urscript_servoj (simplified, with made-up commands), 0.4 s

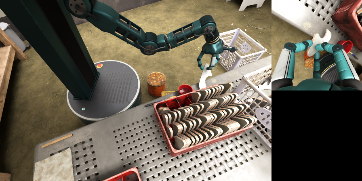R joints -6 42 72 2 -80 148, 651 18 84, 2 -32 -95, -84 -51 15, 18, tips 0 -22 152, 4 2 144, -23 13 152. Torso joints 175. Camera 396 -575 697, -16 56 -81, 99 13 -10
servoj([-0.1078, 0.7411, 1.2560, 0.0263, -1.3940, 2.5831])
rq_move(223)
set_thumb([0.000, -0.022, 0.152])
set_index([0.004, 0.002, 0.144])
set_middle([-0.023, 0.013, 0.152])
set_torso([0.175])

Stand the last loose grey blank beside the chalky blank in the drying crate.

servoj([-0.0387, 0.7796, 1.3269, 0.1868, -1.4972, 2.5976])
rq_move(249)
set_thumb([0.000, -0.006, 0.144])
set_index([0.003, 0.002, 0.143])
set_middle([0.000, 0.001, 0.141])
